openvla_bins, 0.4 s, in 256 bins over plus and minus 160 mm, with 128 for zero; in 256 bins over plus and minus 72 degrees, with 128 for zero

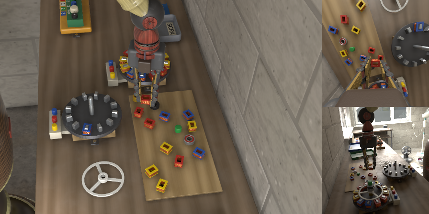R -41 -32 1269, -3 69 72, -99 -10 6, 27. Camera 984, 4 -69 -72

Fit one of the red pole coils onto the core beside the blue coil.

79 145 96 125 166 167 42
